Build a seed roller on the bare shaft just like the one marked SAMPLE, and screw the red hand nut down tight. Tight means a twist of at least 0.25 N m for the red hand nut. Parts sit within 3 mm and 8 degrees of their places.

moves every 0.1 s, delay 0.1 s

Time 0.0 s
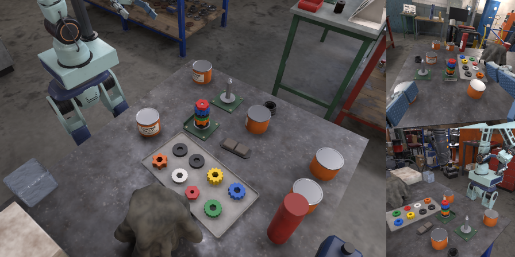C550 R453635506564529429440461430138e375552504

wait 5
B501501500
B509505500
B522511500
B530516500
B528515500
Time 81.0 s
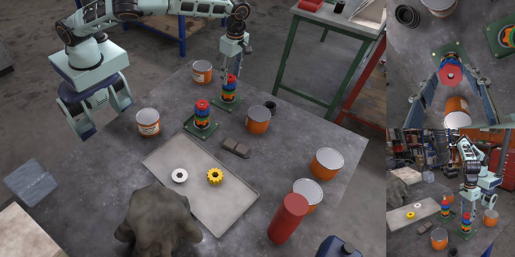C550 R541679471500600500427500431061e454597457

hold
hold
hold
hold
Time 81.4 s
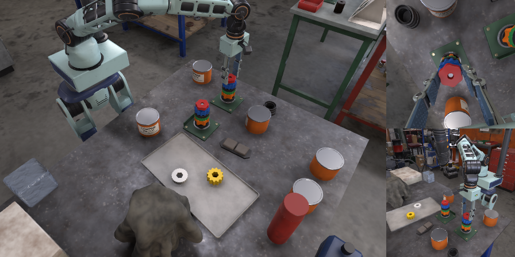C550 R541679471500600499427500431049e454597457

hold
R500500500500514500500e500501499
R500500500501536500500
R500500500501549500500
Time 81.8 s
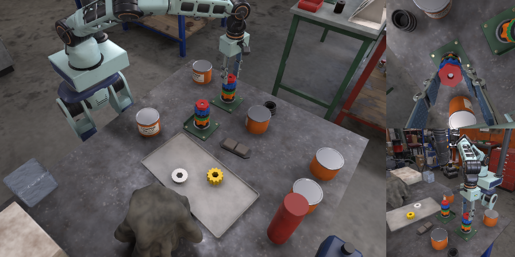C550 R541679471500600500418500443048e454597457

R501500500501553500500
R501500501500554500500
R501500501500554500500
R501500501500554499500
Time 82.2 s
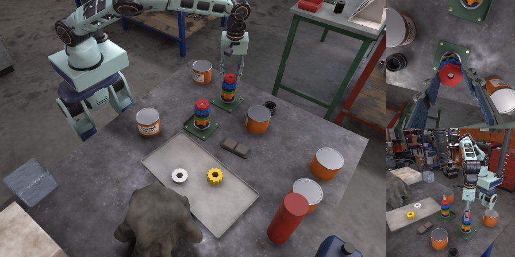C550 R540679471500600500402500519048e455595460

R501500501500553500500
R501500501500554500500e500495508
R501500501500554499500
R502500501500554500500
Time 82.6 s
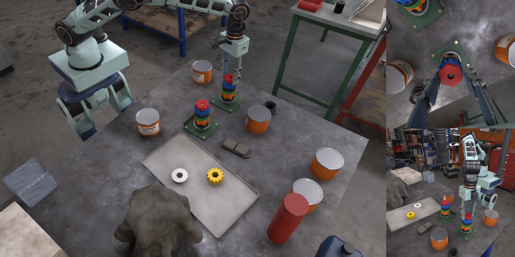C550 R540679471500600500446500584048e455592465

R502500501501554500500
R502500501500554499500
R502500501500553499500
R502500500501552499500
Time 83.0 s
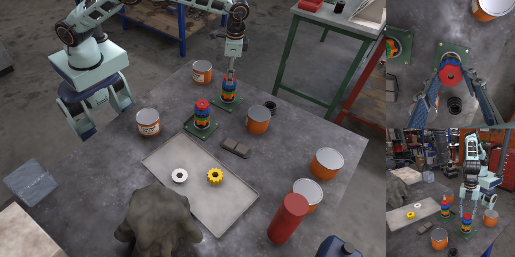C550 R540679471499600499514501599048e455589470

R502500500501552499500
R502500500501553499500
R502500500501554499500e500497508
R502500500500553499500
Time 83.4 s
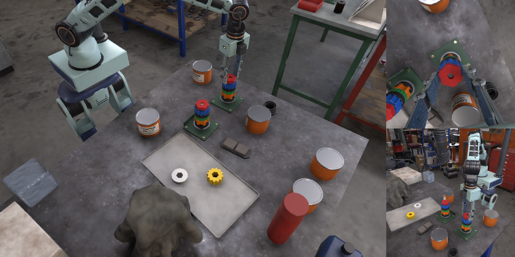C550 R540679471499600500586501551048e456588475

R501500500500554499500
R501500500500553499500
R501500500500554499500
R501500500500555499500
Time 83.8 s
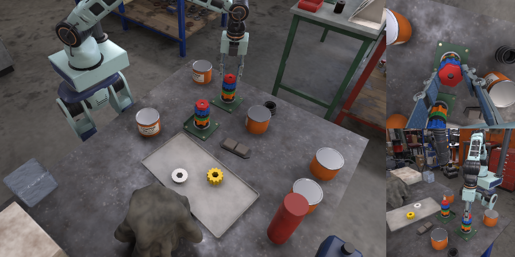C550 R540679471499600500596501473048e456587479

R501500501500553499500
R501500501500553499500
R501501501500554499500e500498509
R501500501500540499500
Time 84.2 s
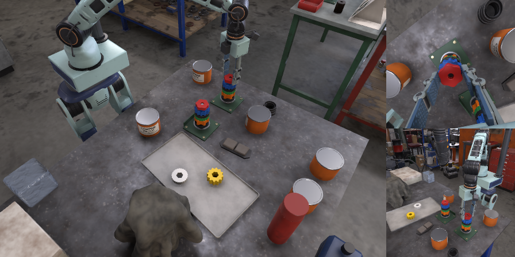C550 R540680471499600500556500417048e457586484

R501500501500518499500
hold
hold
R501500501500500500514
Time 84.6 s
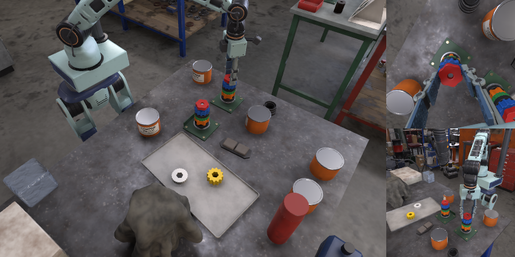C550 R540680471500600500523500403048e457586485

R501500501500500500511
hold
hold
R499500499499494500500
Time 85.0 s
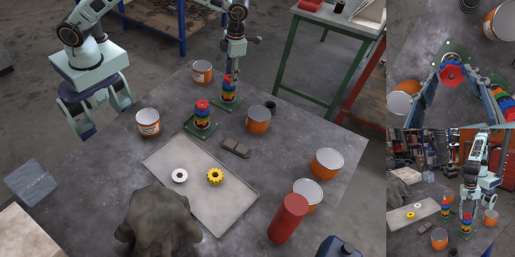C550 R541680471500600500522500403060e457586486

R500501500499475500500
R500501500500456500500
R500500499500447500500
R500499499500446500500
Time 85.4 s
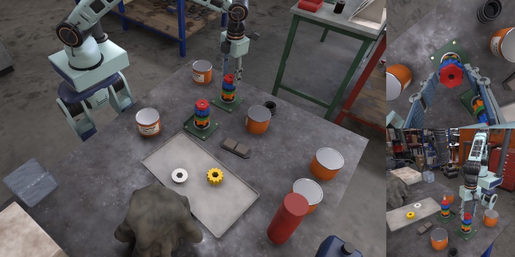C550 R541680471500600500563500422060e457586484

R500500501500447500500
R500500500500446500500
R500500499500447500500
R500500500500447500500e498503486
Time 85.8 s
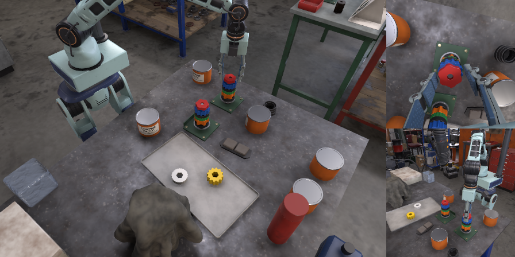C550 R541680471500600500598500481060e456587479

R500500500499447500500
R499500500499447500500
R499500500500447500500
R500501500500447500500
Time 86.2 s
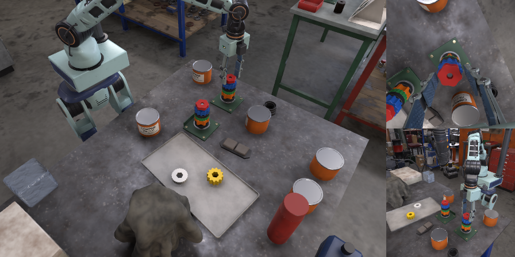C550 R541679471500600499576500565060e455588474

R500501499500446500500
R500500500500447500500
R500499500500446500500
R500500500499447500500e500507487
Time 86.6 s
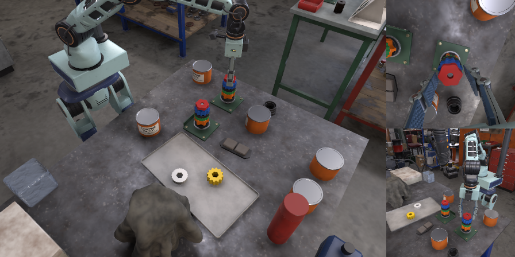C550 R541680471500600500505500600060e455589469

R500501500499446500500
R500500499500446500500
R500500500500447500500
R500500500499447500500
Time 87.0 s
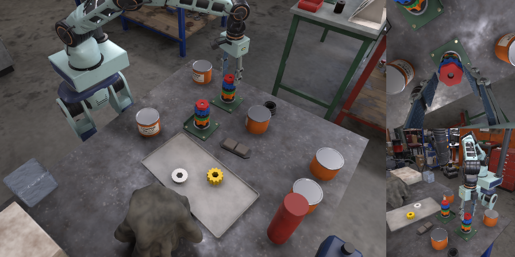C550 R541680471500600500431500573060e454592464

R500500500499446500500
R500500500500446500500
R500501500500446500500
R500500500499447500500e500509489
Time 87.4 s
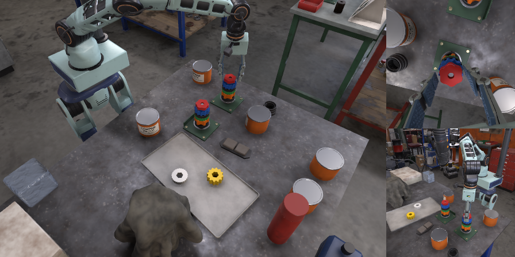C550 R541680471500600500400500501060e454594461

R500500500499446500500
R500500499500452500500
R500501500500472500500
R500500500500490500500
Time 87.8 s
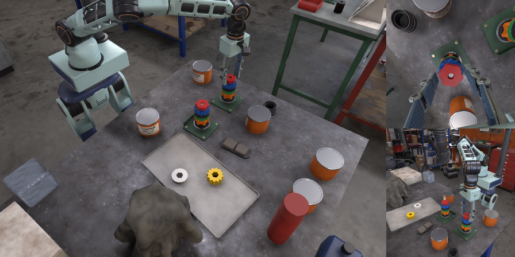C550 R541680471500600500425500434060e455598456

hold
R500500500500500500480
hold
hold
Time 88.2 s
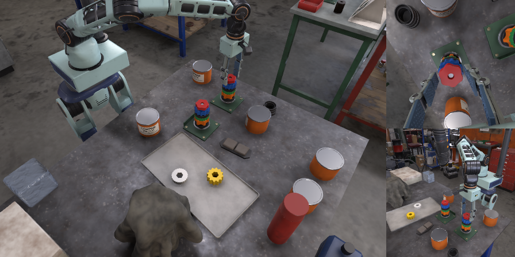C550 R541680471500600500427500431055e455598456

hold
hold
hold
R500500500500506500500
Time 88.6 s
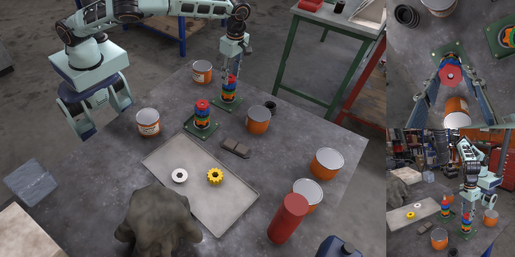C550 R541680471500600500427500431048e455598456

R500500500500525500500
R500500501500544500500
R500500501501553500500
R500500501501554500500
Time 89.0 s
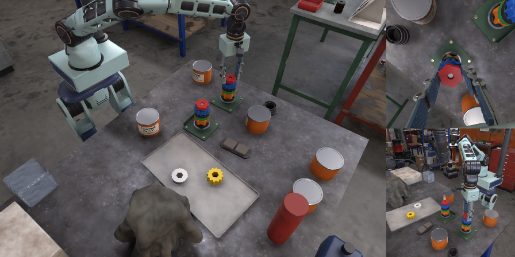C550 R541680471500600500405500469048e455597458

R501500501500554500500e500495507
R501500501500552500500
R501500501501554500500
R501500501501554499500
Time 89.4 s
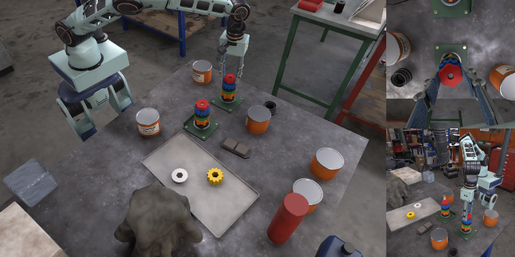C550 R540680471500600500408500538048e455594461

R502500501500553500500
R502500501500553500500
R502500501501553500500
R502500501501554499500
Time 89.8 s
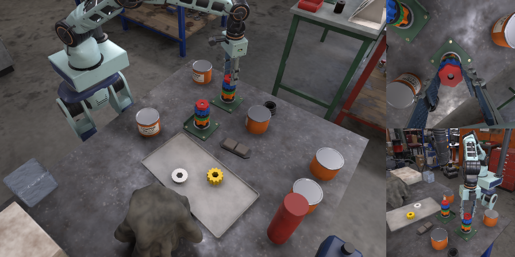C550 R540680471499600500474500596048e455591466

R502500501501553499500
R502500501501554499500e501496508
R502500500501553499500
R502500500501553499500
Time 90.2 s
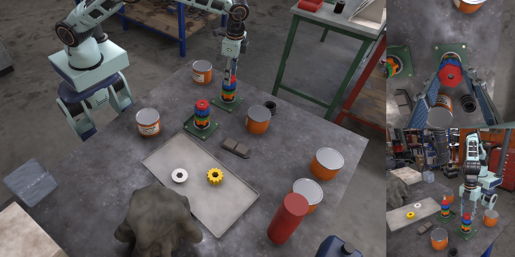C550 R540680471499600499551501586048e455589471

R502500500501554499500
R502500500501553499500
R502500500501554499500
R502500500500553499500
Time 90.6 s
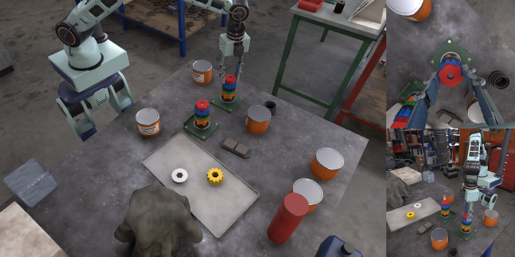C550 R540680471499600500595501532048e456588476

R501500500500553499500
R501500500500553499500e499497508
R501500500500553499500
R501500500500553499500
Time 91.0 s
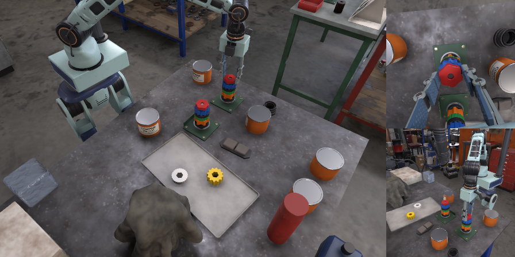C550 R540680471499600500584501446048e457587480

R501500501500554499500
R501500501500548500500
R501500501500528500500
R501500501500510500500
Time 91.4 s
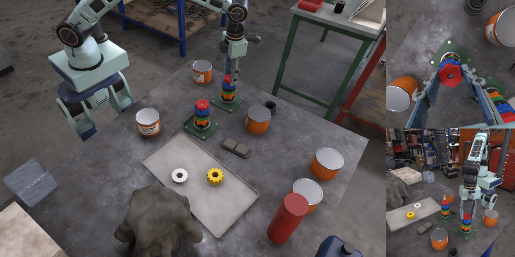C550 R541680471500600500526500403048e457586485

hold
hold
R501500501500499500515
R501500501500499500511
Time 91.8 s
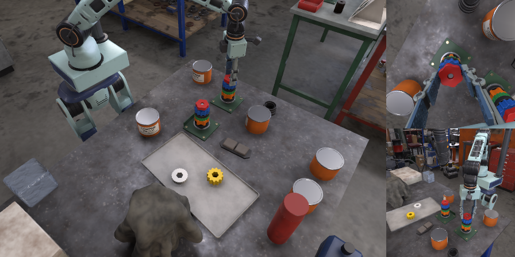C550 R541680471500600500522500403048e457586486

hold
hold
R499500499500495500500
R499500500499476500500
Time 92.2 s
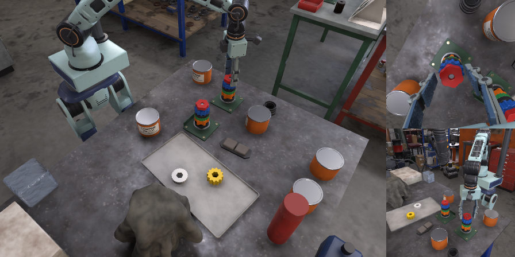C550 R541680471500600500523500403064e457587486

R500500500499457500500
R500500500500450500500
R500500499500449500500
R500500499500449500500
